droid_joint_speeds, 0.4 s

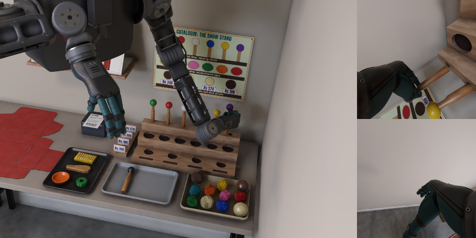R joints 94 68 -76 139 -110 89 -109, 422 -200 668, 0 0 -100, 100 0 0, 96, tips 15 -12 123, 21 106 124, 4 106 125, -13 107 122. L joints -24 34 -13 77 134 97 -136, 136 634 229, -71 71 -6, -71 -71 2, 9, tips 14 -37 125, 21 -61 126, 3 -60 127, -10 -40 66. Torso joints 660. Base. Camera 1091 -641 1170, -60 60 -53, 68 73 7

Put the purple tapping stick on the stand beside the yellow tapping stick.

[0.00, 0.00, 0.00, 0.00, 0.00, 0.00, 0.00, 0.00, 0.000, 0.000, 0.000, 0.000, 0.000, 0.000, 0.000, 0.000, 0.000, 0.000, 0.000, 0.000, 0.21, -0.04, -0.06, -0.37, -0.07, -0.09, 0.01, 1.00, 0.000, 0.000, 0.000, 0.000, 0.000, 0.000, 0.000, 0.000, 0.000, 0.000, 0.000, 0.000, 0.000, 0.000, 0.000, 0.000]
